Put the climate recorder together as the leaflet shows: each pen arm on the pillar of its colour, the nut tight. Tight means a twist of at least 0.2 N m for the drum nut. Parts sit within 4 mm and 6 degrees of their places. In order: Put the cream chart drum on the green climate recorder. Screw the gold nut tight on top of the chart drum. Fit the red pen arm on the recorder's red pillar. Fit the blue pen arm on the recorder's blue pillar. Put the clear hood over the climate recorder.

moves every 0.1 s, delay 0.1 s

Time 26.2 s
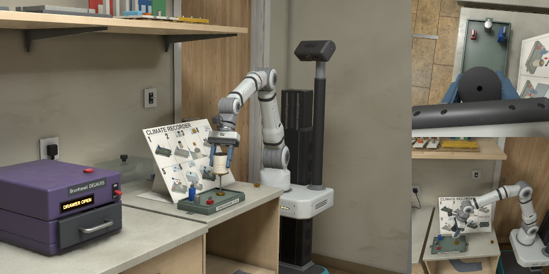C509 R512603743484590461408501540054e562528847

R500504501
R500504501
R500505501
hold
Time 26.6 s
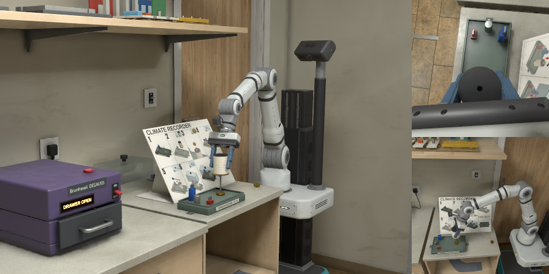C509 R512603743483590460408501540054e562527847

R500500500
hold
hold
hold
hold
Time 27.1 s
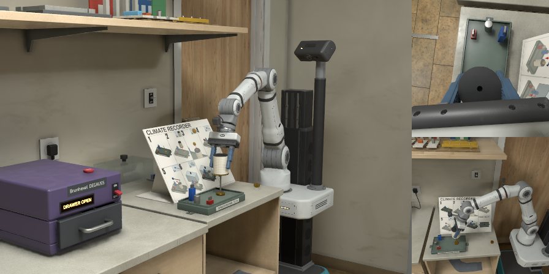C509 R512603743483590460408501540054e562528846

hold
R499500501
R498501500501500500500
R499501500
hold
R501499500
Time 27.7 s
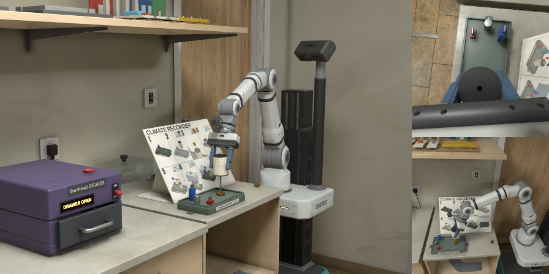C509 R512604743484591461408500540053e562528846

R501499501
hold
hold
R499499501
hold
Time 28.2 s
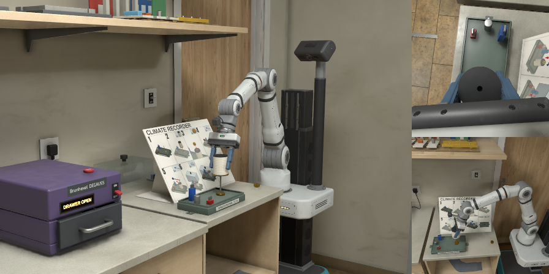C509 R512604743483591461408500540053e562528846

hold
R499499500
hold
hold
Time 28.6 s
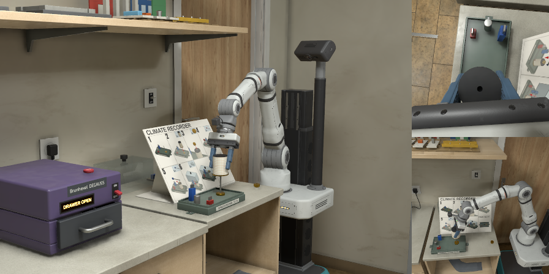C509 R512604743484591461408501540053e562528846

hold
R499500500
R499502500500500501500
hold
R499501500
hold
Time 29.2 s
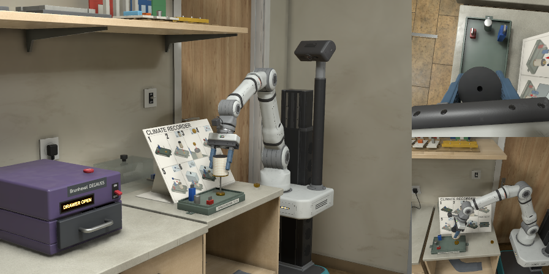C509 R512604743483591461408500540053e562528846

hold
R499509500499500501500
R499519500
R499526500
R499527500
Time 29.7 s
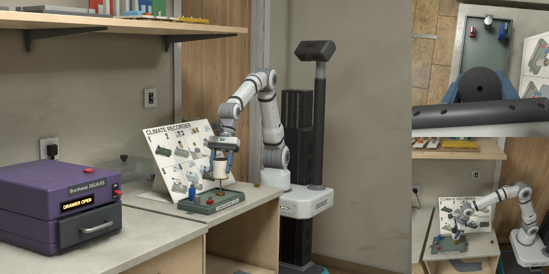C509 R512608743483590460408500540053e562528845

R499525500500501500500
R499520500
R498514500
R498510500
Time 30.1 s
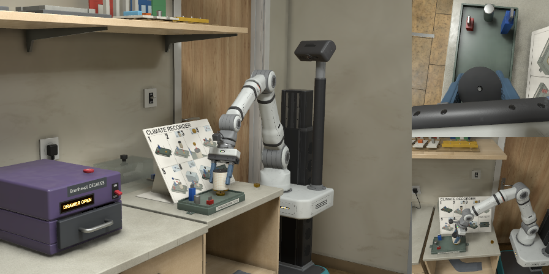C509 R512620742482590461409500540053e560530842

R499505500500500500504
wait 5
R500500500
hold
hold
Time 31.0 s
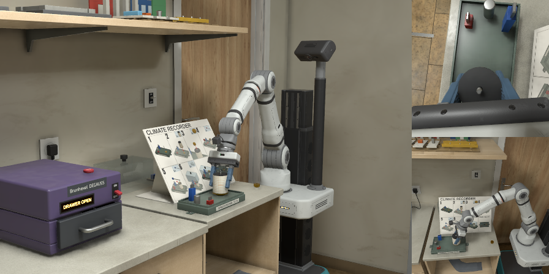C509 R512621742482590461409500540052e560530842

hold
R500499500
hold
hold
hold
R500500500500500500512
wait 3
R500498501500500500511
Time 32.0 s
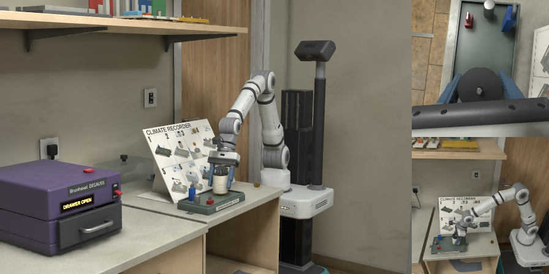C509 R512621742482590461409500540064e560530841

R501493503
R502485506
R504475510
R505470512
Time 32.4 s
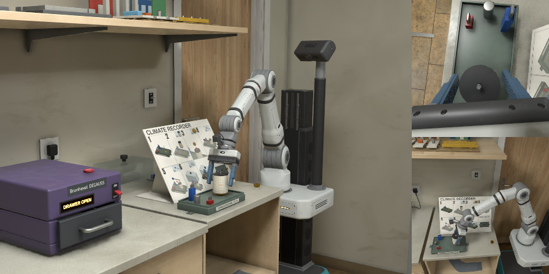C509 R512618744482590461409500540075e561529844

R504474510
R502483506
R501492502
hold
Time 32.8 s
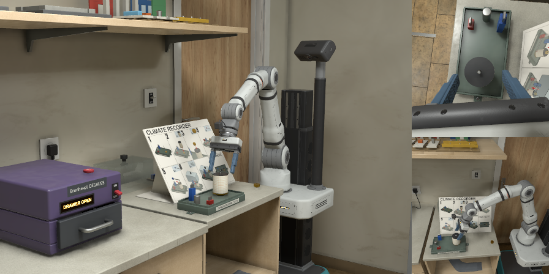C509 R514607748482590461409499540075e564526850

hold
hold
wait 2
R500501501
hold
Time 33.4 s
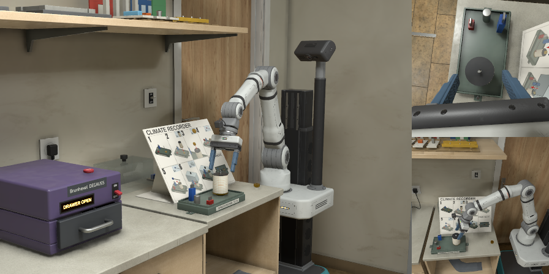C509 R514607748482590461409499540075e564526850

R500500500
hold
hold
R505502509502495502472
R511505519504489504500
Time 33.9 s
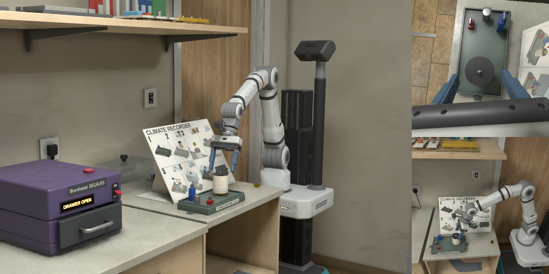C509 R515608749482591461407498538075e565525851

R519507530506482505500
R525510538508477506500
R529511542510474506500
R530512543511473506500
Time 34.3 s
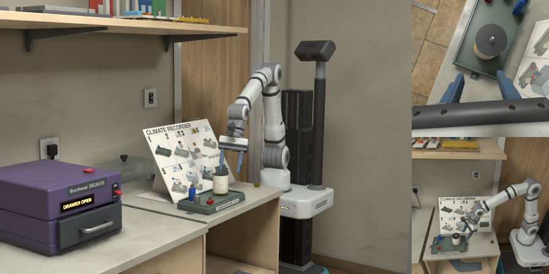C509 R523611762485593465401488511052e569523859

R530513543512473505500
R530512543513472503500
R530512542513472501500
R531512542514472500500
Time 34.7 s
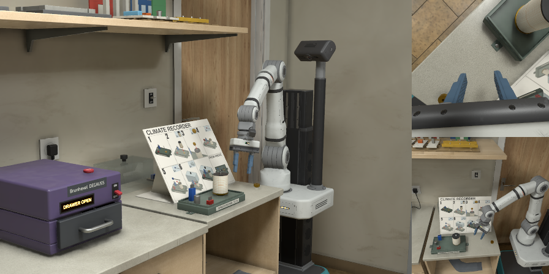C509 R538617783492597479409484462047e576520872

R530511542514472499500
R528510539514474497500
R522508531511479496500
R515505521507486497500
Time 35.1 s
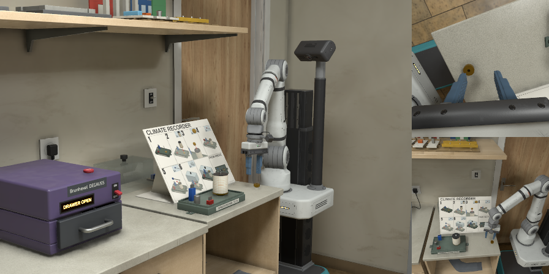C509 R550622800499600496430497428047e579519879

R507502510504493498500
R502501503
hold
R500500500
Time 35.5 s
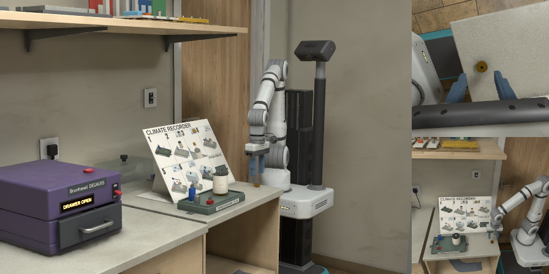C509 R552623802501600500435500424047e579519879

R500501499
R500508499
R499515499
R499521498500501501500
